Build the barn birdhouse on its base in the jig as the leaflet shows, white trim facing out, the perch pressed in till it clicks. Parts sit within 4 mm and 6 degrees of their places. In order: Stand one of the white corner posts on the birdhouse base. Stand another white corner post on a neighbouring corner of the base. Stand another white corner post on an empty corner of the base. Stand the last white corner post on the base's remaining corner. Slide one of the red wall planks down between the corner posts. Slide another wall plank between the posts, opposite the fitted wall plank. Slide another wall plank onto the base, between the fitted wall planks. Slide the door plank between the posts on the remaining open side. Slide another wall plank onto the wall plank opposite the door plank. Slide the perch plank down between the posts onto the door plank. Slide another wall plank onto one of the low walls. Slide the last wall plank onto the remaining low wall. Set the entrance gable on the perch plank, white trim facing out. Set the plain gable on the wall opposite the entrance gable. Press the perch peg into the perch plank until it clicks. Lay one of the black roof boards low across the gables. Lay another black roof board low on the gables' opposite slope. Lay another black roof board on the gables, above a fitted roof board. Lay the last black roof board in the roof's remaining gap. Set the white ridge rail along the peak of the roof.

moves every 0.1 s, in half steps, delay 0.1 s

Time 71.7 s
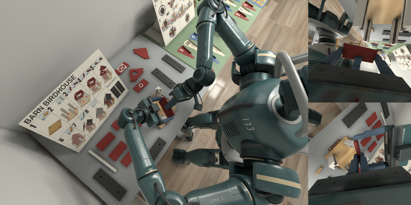C567 R532659308455586475423449461007e569598395 L530660308576551540454500589097e521615221

hold
L494496497
L483488492
L470488482
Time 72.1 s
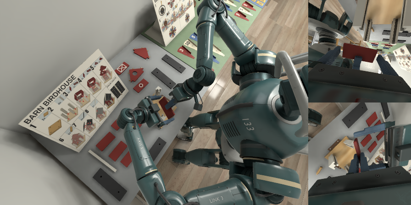C567 R533659308455586475423449461007e569598395 L530660308576551540454500589110e521615221

L457498472
R496502501502496496500 L448518465
R492506501509492493500 L444542461
R486510502514488488500 L443558459
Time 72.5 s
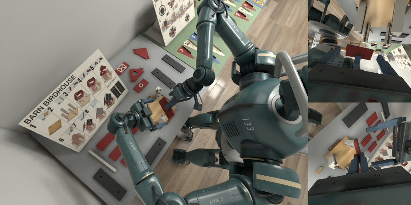C567 R532659309456586475423450460007e569598395 L521660302576551540454500589110e521616220

R479512503518484484500 L443564457e496532514
R477514503518482482500 L448556461
R479516503519480480500 L460546469
R479514503519480480500 L472534478
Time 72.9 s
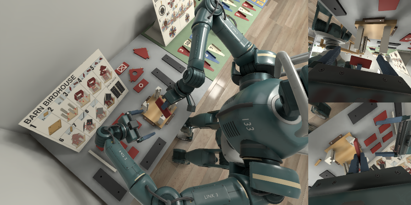C567 R528662309469593482424464446007e565598390 L509673293576551540454500589110e520623223

R479514503517480480500 L482520486
R479514503517480480500 L491510493
R479514503515478480500
R479510503512480481500e480506467
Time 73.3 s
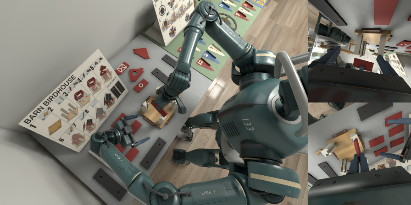C567 R523665310486599492430484431007e559600383 L504678289576551540454500589110e520627225

R484508502510484483500e483504472
R490506501507488489500e487506478
R494504501505494493500e492506487
R496502501502498496500
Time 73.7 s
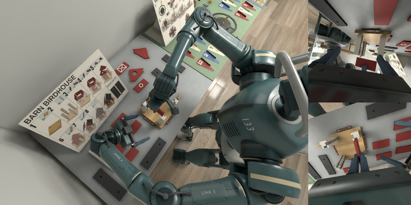C567 R520667311499600498438498422007e555602377 L504678289576551540454500589110e520626225

hold
hold
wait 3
R500504500
R500508500
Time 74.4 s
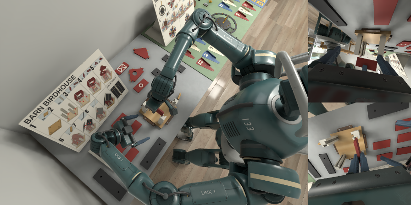C567 R519668311501600499439500421007e555602376 L504678289576551540454500589110e520627225

R502512500
R502514500
R500518500
R500522500
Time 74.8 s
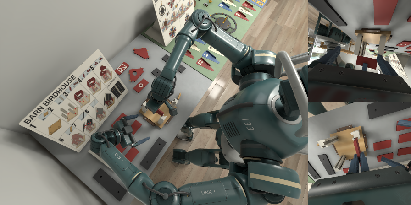C567 R519670311501600499439500421007e554603376 L504678289576551540454500589110e520627225

R500536500
R500548498
R502554498
R500554500
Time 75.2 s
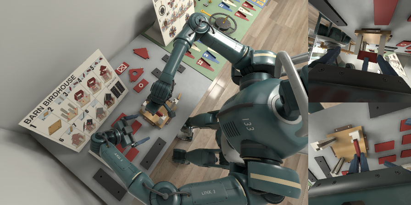C567 R520678311501600499439500421007e553607376 L504678289576551540454500589110e520627225

R500556500e494522497
R500554500
R500546500
R500538500
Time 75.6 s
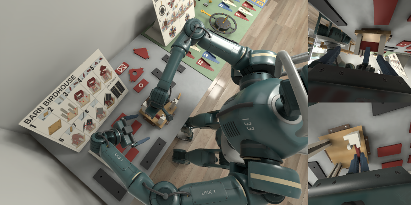C567 R520690311501600499439500421007e552613375 L504678289576551540454500589110e520626225

R500524500
R500514500
R500506500
R500502500
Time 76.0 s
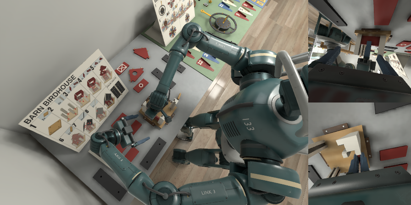C567 R520696311501600499439500421007e551616374 L504678289576551540454500589110e520626225

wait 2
R500502500500498500513
hold
R500502500500500500500
hold
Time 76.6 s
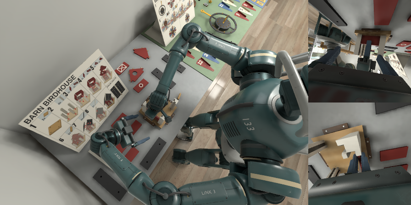C567 R520696311501600499440500420015e551616374 L504678289576551540454500589110e520626225

R500494500
R500484500
R500476500
R500470500
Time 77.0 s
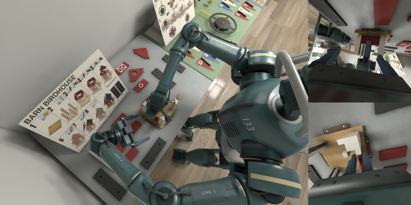C567 R520695311501600499439500421020e551616375 L504678289576551540454500589110e520626225

R500468500
R500472502
R500480502
R500490500
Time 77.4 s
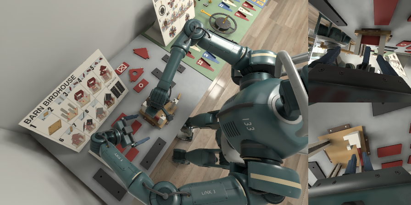C567 R520688311501600499439500420020e552612375 L504678289576551540454500589110e520626225

R500496500
R500498500
hold
hold
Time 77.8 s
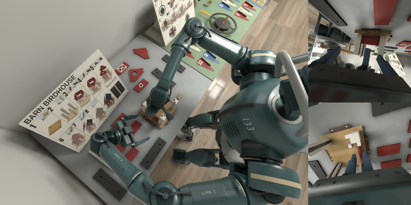C567 R520687311501600499439500420020e552612376 L504678289576551540454500589110e520626225

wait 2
R512492514 L498504500503504508500
R527484528 L496508501504508517500
R532480534 L494508503505512523500
R530482532 L492512503506516529500
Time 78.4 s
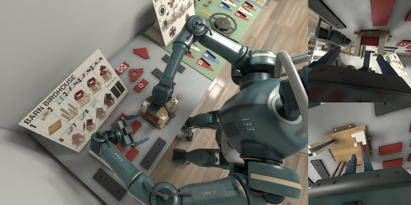C567 R523685314501600499439500421020e554610379 L504679289574555538457496590110e520626225

R521488523 L492514503508516531500
R512494514 L492514503508516529500
R505498507 L490512503506518529500
L490512503504520529500
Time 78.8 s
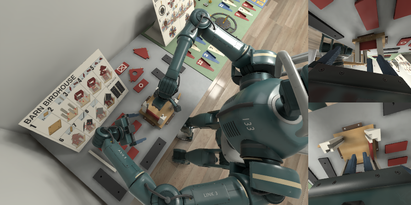C567 R528682319501600499439500421020e558608385 L502681290565569533470482594110e520622224

L490512503504520529500
L492512503504520529500
L492512501502520529500
L490512501501522526500
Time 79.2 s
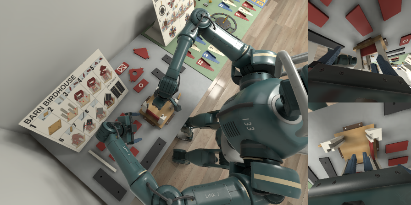C567 R528682319501600499439500421020e558608385 L500684291553581527490475596110e520619223

L490512503501522526500
L490512503501522526500
L490510503499524526500
L490510503499524526500
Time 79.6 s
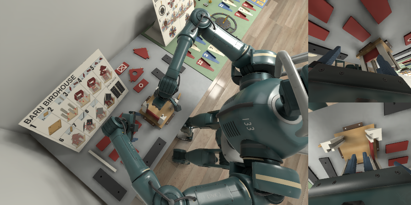C567 R528682319501600499439500421020e558608385 L498687291539590519512474596110e520616223

L490510503497524524500
L490510501497524524500e500480512
Re502492500 L490510503497526524500
L490510503495526524500
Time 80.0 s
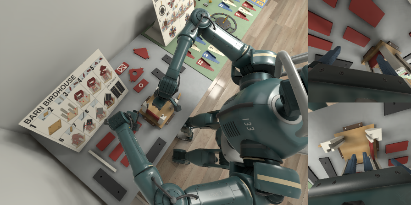C567 R528682319501600499439500421020e558608385 L495689291525596512534480592110e520613225

L490510503493524523500
L490510501491524523500
L490506501494522519500
L494506501494516513500
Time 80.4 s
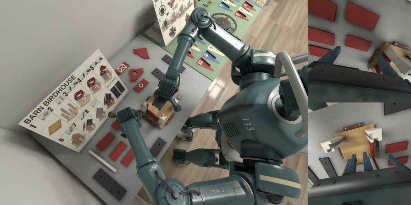C567 R528682319501600499439500421020e558607385 L493691292508600503554493584110e521609228

L496504501497510510500
L498502502497506506500
hold
hold
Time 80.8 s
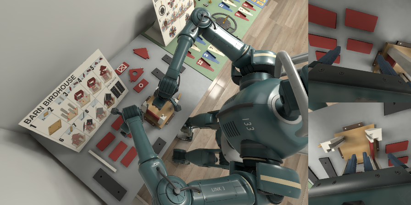C567 R528682319501600499439500421020e558607385 L492692292501600500562500579110e521608230

hold
hold
hold
L500512500
L500524500
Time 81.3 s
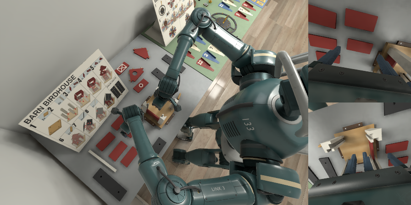C567 R528682319501600499439500421020e558607385 L492692292501600500562500579110e521608230

L500538500
L500546500
L500542500
L500534500
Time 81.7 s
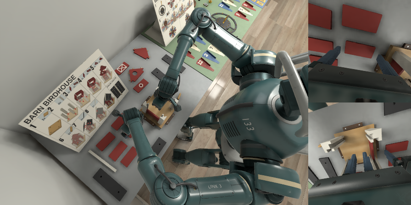C567 R528682319501600499439500421020e558607385 L492701292501600499562500579110e520612231

L500522500
L500514498
L500508500
hold
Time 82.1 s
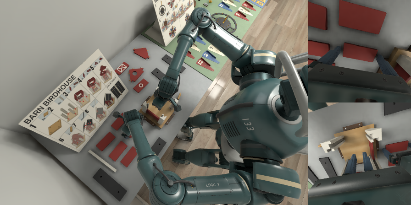C567 R528682319501600499439500421020e558607385 L492706292501600499562500579110e519615232

L500502500
L500500500502500500460
L500500500500500500460
L500500500500500500460
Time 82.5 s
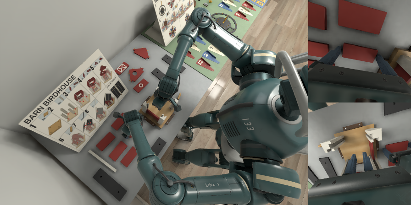C567 R528682319501600499439500421020e558607385 L492706292501600500562500579102e519616232

L500500500500500500460
L500500500500500500490
L500500500500500500490
L500500500500500500490
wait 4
R502486498494496501508 L500488500
R504470497485490504500 L500472500500502500500
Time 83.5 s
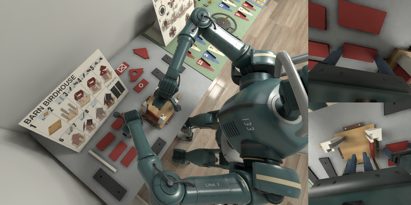C567 R528682319501600499439500421020e558607385 L492706292501600500562500579096e519616232

R509456495481484508500 L504452500504504499500
R509448493477480509500 L508440503506508499500
R509446491475480509500 L516440504512516498500
R509446493475480509500 L523448507521524497500
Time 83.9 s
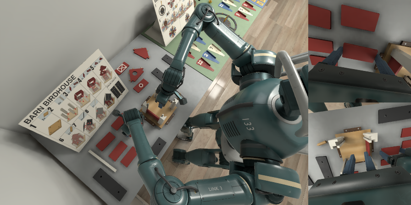C567 R529673318497599485449486415028e563606393 L493696292501600502564498576096e520611229

R509444493477480509500 L523452509523526497500
R509444493476480511500 L523454509525528497500
R509444493478482513500 L523454511524528499500
R509446493478482513500e531500528 L523456511524526501500e513492459
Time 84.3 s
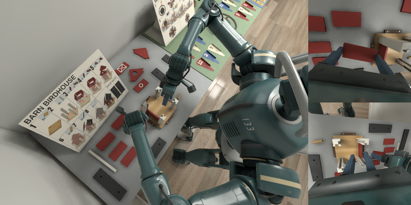C567 R531661316493594466464466413028e571607401 L498685294505598519578485561096e522609218

R507454493480484512500 L523458511524524503500e511500463
R507464495485488508500 L523460509526524503500e511508459
R504476497489492505500 L525464509526524501500
R502486498494496503500 L527466509526524503500
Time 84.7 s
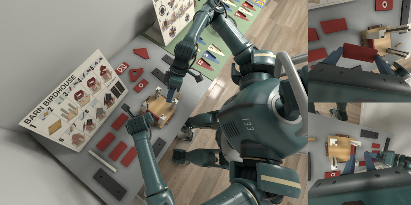C567 R533650315489587452478451416028e576608406 L503676296508593535588477541096e525609209

L531470510528524505500
L531470510528522505500
L533474510528520505500
L535478510529520508500
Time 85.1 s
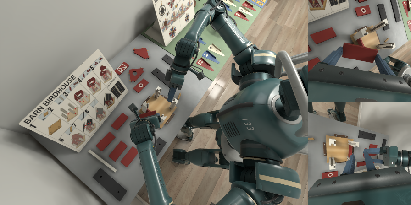C567 R533648315489586449480448417028e577608407 L509669299512585552595474519096e528612200

L537482511529520508500
L537484511529520510500
L539486513529518512500
L538488515529518512500
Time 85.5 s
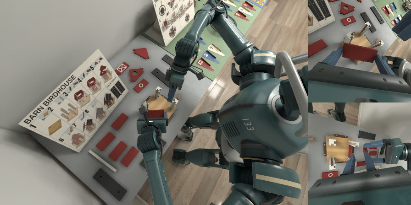C567 R533648315489586449480448417028e577608407 L517664301516572567598479499096e531618193

L540490517529516514500
L538488519527514513500
L534488518523512513500
L526490517519510510500
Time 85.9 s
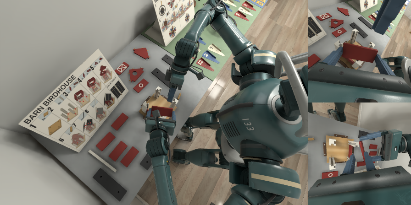C567 R533648315489586450480448417028e577608407 L526662305518559579598491484096e533624189

L517494512513506508500
L509496507507504505500
hold
hold
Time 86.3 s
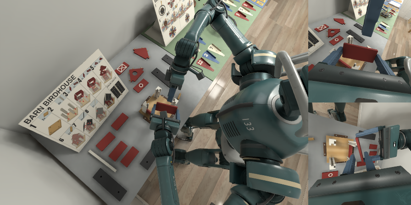C567 R533648315489586450480448417028e577608407 L530660308519552584598500478096e534627188

hold
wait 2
R497516490
R495530479
R495536477
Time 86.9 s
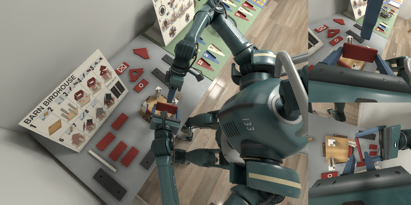C567 R533651313489586450480448417028e577609406 L530660308519551584598500478096e534627189

R495534479502500502500
R498528486
R497520490
R499512494
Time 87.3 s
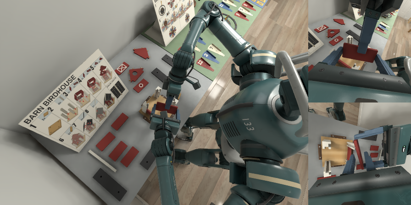C567 R532657309488586450480449416028e573611403 L530660308519551584598500478096e534627189

R499506496
hold
hold
R500500500500500500472
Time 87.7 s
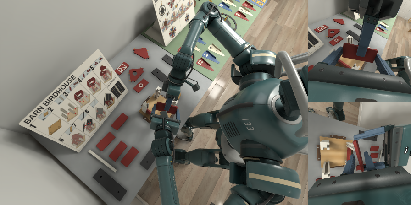C567 R532659308488586450480449416028e572612403 L530660308519551584598500478096e534627189

hold
hold
hold
hold
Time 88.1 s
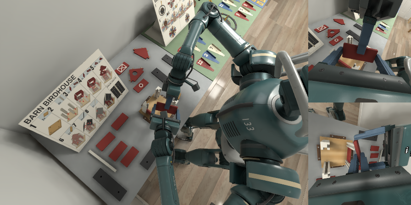C567 R532659308488586450480449416007e572612403 L530660308519551584598500478096e534627189

hold
hold
hold
L500502500500500500514
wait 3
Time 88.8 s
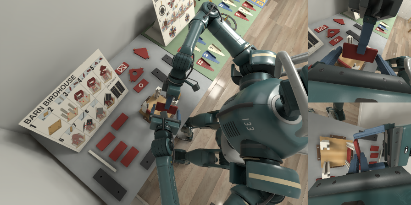C567 R532659308488586450480449416007e572612403 L530660307519551584598500478106e534627188

L499494494
L497486479
L484486470494496497500e515486480
L464496469485492492500e505476491
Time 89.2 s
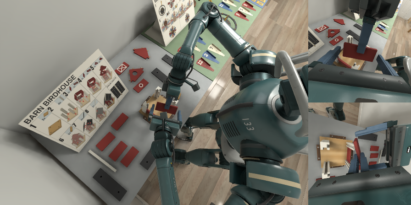C567 R532659308488586450480449416007e572612403 L530659306519551584598499478110e535627187

R501502506502502498500 L450510478475488487500
R502506516507508493500 L449520490472484484500
R505508525513514490500 L450526498469482486500
R506508531518518486500 L452528500469482486500
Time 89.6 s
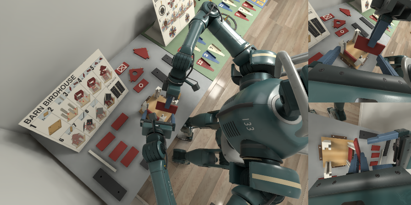C567 R532659310489587452477451416007e572611403 L520660301517562576599488488110e534622188

R508510535520520484500 L452528498469480486500
R507510537522520487500e501476494 L452528498469480488500
R507510537524520489500e499472490 L454528498471478488500
R509510539526518489500e497474490 L452528496473478489500
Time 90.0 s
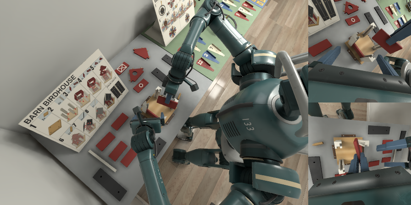C567 R533662317493594467460467414007e572607402 L510667300515577562597476506110e529617197

R509512541526518489500 L452528494473476489500
R507516541527518491500 L452528496473476491500
R507516539525516493500 L452530496473476493500
R506514533521514495500 L454530496472474495500
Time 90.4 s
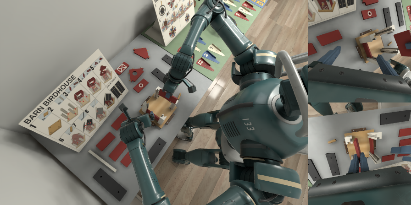C567 R535664326497599487446488417007e571602400 L499673299512587547591471529110e525614207

R505512523515510496500 L454530496472474495500
R504508515508506497500 L454530498472474497500
L454532500472474499500
R500502502 L455534504472474500500
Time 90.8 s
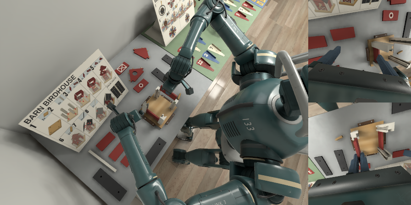C567 R536667332500600499440499420007e570601398 L489680298509595530582476552110e521612219

L457536507473474503500
L456536511473474505500
L460534513477476505500
L466528512481480504500
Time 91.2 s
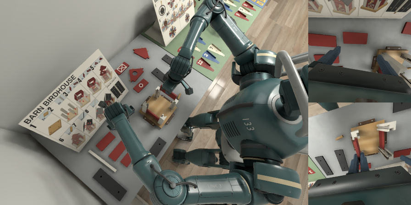C567 R536667332500600499439500420007e570601398 L479687300504599511570490571110e520614236

L475520509487484504500
L485514506492490503500
L494506503
hold
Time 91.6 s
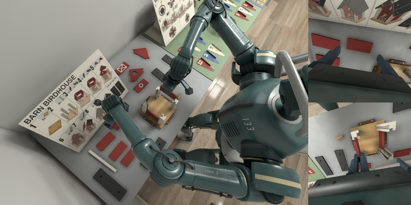C567 R536667332500600499440499420007e570601398 L473692302501600500561499579110e520618247

L500500500500500502500
hold
hold
hold
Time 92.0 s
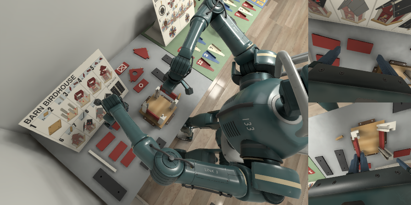C567 R536667332500600499440499420007e570601398 L473692302500600499561500580110e521618248

R500504500
R500508500
R502512500502500498500
R500512502
R500510502
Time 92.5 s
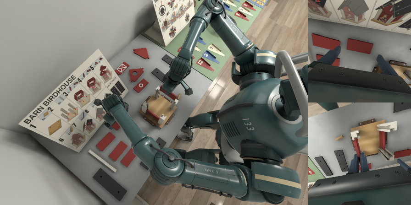C567 R537669332501600500440500420007e570602398 L473692302500600499561500580110e520618248

R500512500
R500524500
R500538500
R500546500e492516497
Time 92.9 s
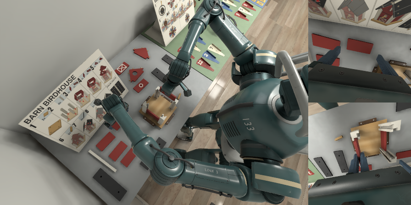C567 R536672332501600500439501420007e569604398 L473692302500600499561500580110e520618248

R500548498e491516495
R500548498
R500548500
R500548500
